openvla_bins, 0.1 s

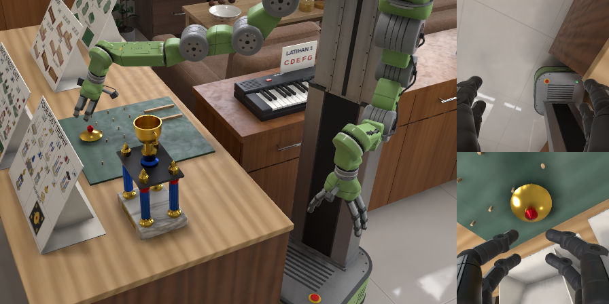R -511 -139 2035, -39 73 56, -12 57 -82, 34, tips 19 -25 147, 18 24 146, -18 25 147, -18 -25 147. L 301 180 1593, -4 81 58, -78 -39 49, 126, tips 18 74 147, 18 -74 147, -18 -74 147, -18 74 147. Base. Camera 1956, 4 -82 -58

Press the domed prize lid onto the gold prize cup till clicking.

128 128 128 128 128 128 69 128 128 128 128 128 128 128 128 128 128 128 128 128 128 128 128 128 128 255 128 128 128 128 128 128 128 128 128 128 128 128 128 128 128
